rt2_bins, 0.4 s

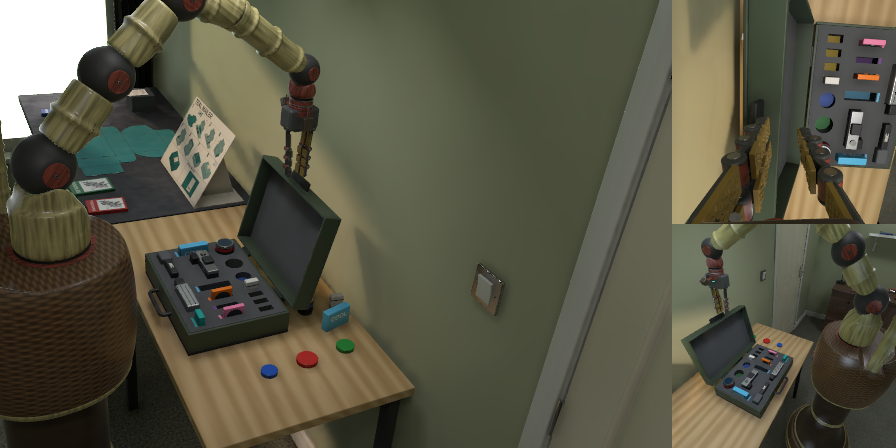R 705 85 407, -1 0 -100, -100 1 1, 28. Base. Camera -272 -1371 1209, 54 69 -48, 82 -57 10

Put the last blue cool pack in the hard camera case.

0 148 139 107 127 127 111 200 128 128 128
